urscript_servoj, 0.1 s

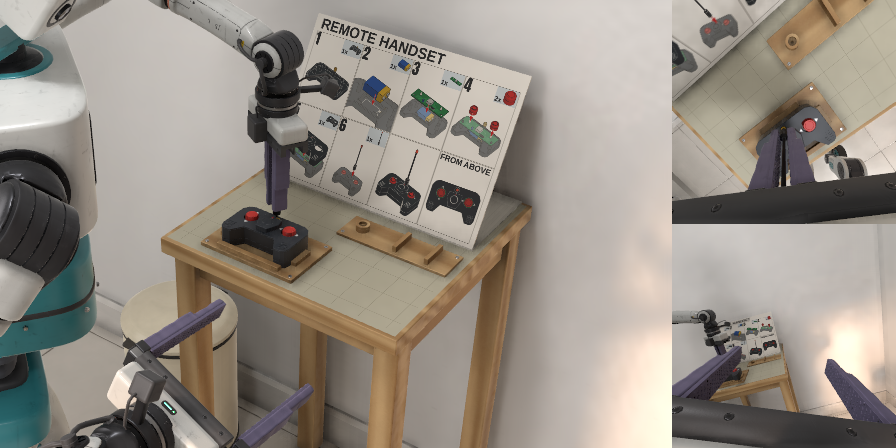R joints -39 6 70 134 -56 79 -40, 274 -341 244, 82 56 -7, 50 -78 -38, 128. L joints 97 43 -108 100 -87 76 63, 470 209 81, 0 1 -100, 12 -99 -1, 12. Torso joints 361. Base. Camera 1 -1267 1051, 30 78 -55, 94 -34 4
servoj([-0.6836, 0.1126, 1.2174, 2.3421, -0.9830, 1.3732, -0.6958]) # right
rq_move(0) # right
servoj([1.6983, 0.7454, -1.8853, 1.7437, -1.5233, 1.3350, 1.0947]) # left
rq_move(232) # left
set_torso([0.361])
set_base([0.000, 0.000, 0.0000])

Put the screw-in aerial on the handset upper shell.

servoj([1.6934, 0.7522, -1.8838, 1.7405, -1.5236, 1.3263, 1.0854]) # left
rq_move(254) # left
set_base([0.000, 0.000, 0.0002])
